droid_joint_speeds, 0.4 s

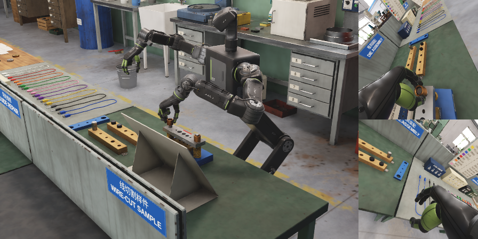R joints 110 85 -87 114 83 -77 31, 438 -392 210, 0 2 -100, 100 -1 0, 42, tips 15 18 124, 23 75 126, 6 75 125, -10 40 66, -22 39 60. L joints 70 58 -54 109 86 -75 0, 476 205 145, 0 0 -100, -68 73 0, 23, tips 15 -26 124, 24 -63 125, 6 -64 125, -10 -43 56, -22 -42 51. Torso joints 367. Base. Camera 1195 1846 939, -39 -83 -41, -90 43 -3

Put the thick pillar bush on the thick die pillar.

[0.00, 0.00, 0.00, 0.00, 0.00, 0.00, 0.00, 0.56, 0.000, 0.000, 0.000, 0.000, 0.000, 0.000, 0.000, 0.000, 0.000, 0.000, 0.000, 0.000, 0.000, 0.000, 0.000, -0.05, 0.01, -0.01, 0.01, -0.03, 0.05, -0.01, 0.92, 0.000, 0.000, 0.000, 0.000, 0.000, 0.000, 0.000, 0.000, 0.000, 0.000, 0.000, 0.000, 0.000, 0.000, 0.000, 0.000, 0.000, 0.000, 0.000]
